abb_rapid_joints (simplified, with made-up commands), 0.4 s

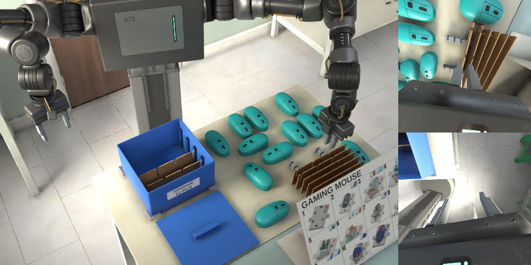R joints 133 50 -123 133 -73 21 -44, 400 -330 1105, 0 0 -100, 53 -85 0, 68. L joints 111 59 -131 88 -68 12 48, 496 530 961, -1 0 -100, 93 36 -1, 13. Torso joints 783. Base. Camera 1390 -48 2078, -67 11 -73, 18 98 -2
T_ROB_R: MoveAbsJ [133.1,49.6,-122.8,132.7,-73.2,20.6,-43.6], v10, fine, tool0;
T_ROB_R: g_MoveTo 67.8;
T_ROB_L: MoveAbsJ [110.8,59.1,-130.6,87.9,-68.1,11.6,48.2], v10, fine, tool0;
T_ROB_L: g_MoveTo 13.4;
Set_torso [783.3];
Set_base [0.0,0.0,0.0];

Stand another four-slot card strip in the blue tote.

T_ROB_R: MoveAbsJ [133.0,49.6,-122.8,132.6,-73.2,20.5,-43.7], v10, fine, tool0;
T_ROB_L: MoveAbsJ [106.5,59.3,-127.5,86.8,-67.5,9.8,47.7], v50, fine, tool0;
